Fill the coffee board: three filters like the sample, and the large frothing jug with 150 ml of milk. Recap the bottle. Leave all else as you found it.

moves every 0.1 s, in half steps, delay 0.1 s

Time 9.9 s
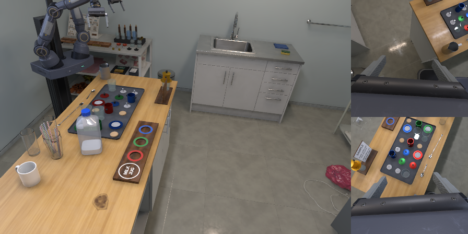C535 R376635709518583447405500468110e293617733 L388637847544583466438500422110e292608832

B493559473
B494557474
B494552476
B494549477
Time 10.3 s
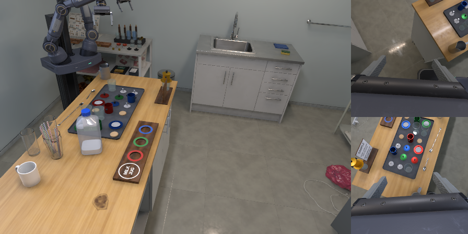C535 R381635722514583445403500475110e300617753 L404638859541583462432500427110e307608852

B494546479
B495542481
B496538483
B496533484
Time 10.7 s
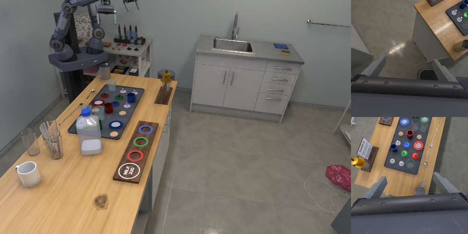C535 R385635732510583445402500481110e306617768 L416638867539583460428500431110e319608867

B496528487
B497524489
B498520491
B498515493
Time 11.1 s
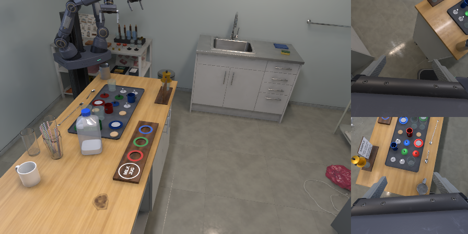C535 R388635738508583444401500485110e311617778 L424637872538583458425500433110e328608875

B498511495
B499506497
B500503499
B501503499
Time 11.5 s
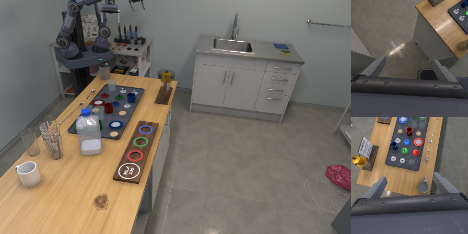C535 R389635740508583444401500486110e313617782 L427638874537583458425500434110e331608879

L498498500 B503506497
B504510494
B505514492
B506518490
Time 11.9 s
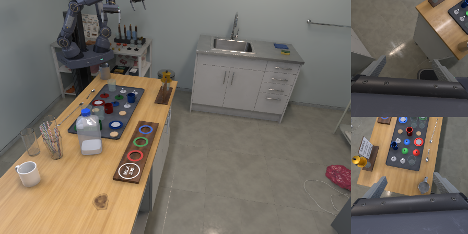C535 R391635740507583444401500487110e315617782 L430637873537583458424500435110e334608880

B508521488
B509524486
B511528484
B512531483
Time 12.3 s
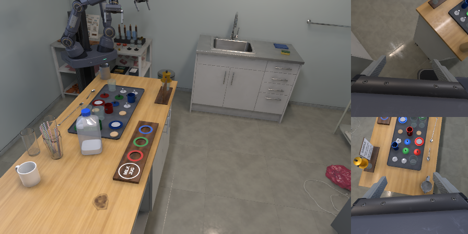C535 R396635741505583444400500491110e321617786 L440637873535583456422500438110e344608882

B513535481
B514539478
B515541477
B517544475
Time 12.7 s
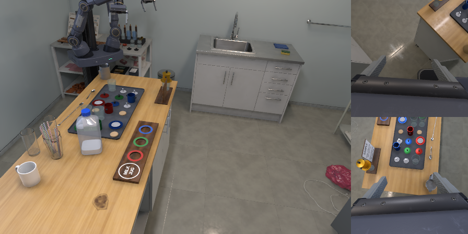C535 R404635742502583444400500497110e331617791 L456637871532583454418500443110e359608886

B518547474
B519550472
B520553470
B522555469
